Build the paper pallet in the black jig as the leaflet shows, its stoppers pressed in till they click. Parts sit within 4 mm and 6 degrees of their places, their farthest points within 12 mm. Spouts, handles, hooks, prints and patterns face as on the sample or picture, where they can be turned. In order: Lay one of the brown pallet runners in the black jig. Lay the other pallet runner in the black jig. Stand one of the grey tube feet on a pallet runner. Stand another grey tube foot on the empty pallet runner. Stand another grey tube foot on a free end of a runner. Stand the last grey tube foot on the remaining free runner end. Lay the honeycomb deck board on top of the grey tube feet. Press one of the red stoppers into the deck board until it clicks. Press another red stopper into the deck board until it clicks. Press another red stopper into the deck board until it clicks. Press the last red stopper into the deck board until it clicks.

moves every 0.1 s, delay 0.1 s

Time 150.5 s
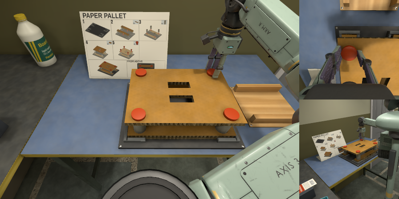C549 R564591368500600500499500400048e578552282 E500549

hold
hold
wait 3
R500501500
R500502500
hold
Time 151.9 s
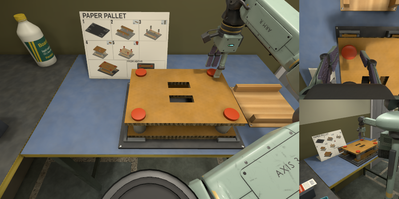C549 R564588368500600500499500400061e578551282 E500549

R494468489
R493472486
R494480488
R495488491
R497495495
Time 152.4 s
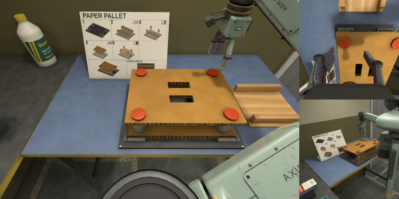C549 R561573363500600501499501400080e576543279 E500549

hold
hold
hold
hold
hold
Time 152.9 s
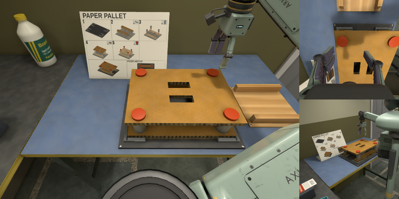C549 R560572362500600500499500400080e576543278 E500549

hold
hold
hold
hold
hold
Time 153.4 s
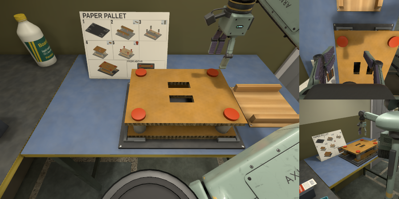C549 R560572362500600500499500400080e576543278 E500549

done
